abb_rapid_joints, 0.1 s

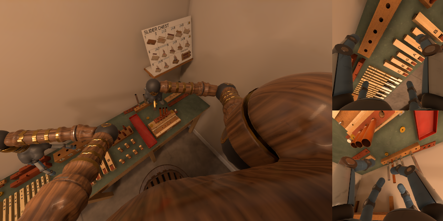R joints 53 62 -98 121 34 -94 40, 665 -192 1032, 45 -12 -88, 82 45 35, 99, tips 0 -60 179, 25 0 179, 0 59 179, -25 0 179. L joints -22 50 84 107 -52 -105 12, 536 541 980, 0 0 -100, 0 -100 0, 195, tips 0 110 179, 110 0 179, 0 -110 179, -110 0 179. Torso joints 484. Base. Head -25 56. Camera 102 -31 1716, 50 -24 -83, -42 -91 0
T_ROB_R: MoveAbsJ [52.6,61.8,-98.0,121.5,33.8,-94.4,40.1], vmax, fine, tool0;
T_ROB_R: g_MoveTo 99.2;
T_ROB_R: Set_thumb [0.0,-59.9,178.9];
T_ROB_R: Set_index [24.6,-0.3,179.1];
T_ROB_R: Set_middle [0.3,58.9,178.8];
T_ROB_R: Set_ring [-24.6,-0.1,179.0];
T_ROB_L: MoveAbsJ [-21.5,50.3,84.1,107.3,-52.5,-105.4,11.6], vmax, fine, tool0;
T_ROB_L: g_MoveTo 195.4;
T_ROB_L: Set_thumb [0.0,109.7,178.8];
T_ROB_L: Set_index [109.8,0.0,178.8];
T_ROB_L: Set_middle [0.0,-109.8,178.8];
T_ROB_L: Set_ring [-109.8,0.0,178.8];
Set_torso [484.1];
Set_base [0.0,0.0,0.0];
Set_head [-25.1,56.2];

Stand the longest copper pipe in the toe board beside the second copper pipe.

T_ROB_R: MoveAbsJ [52.0,59.7,-99.1,119.7,25.3,-92.9,46.9], vmax, fine, tool0;
T_ROB_R: g_MoveTo 100.0;
T_ROB_R: Set_thumb [0.0,-60.1,178.9];
T_ROB_R: Set_index [24.6,-0.3,179.5];
T_ROB_R: Set_middle [0.3,58.9,179.4];
T_ROB_R: Set_ring [-24.7,-0.1,179.4];
T_ROB_L: MoveAbsJ [-21.5,50.4,84.0,107.4,-52.5,-105.4,11.6], vmax, fine, tool0;
Set_torso [483.1];
Set_base [0.0,-0.2,0.0];
Set_head [-25.0,56.2];
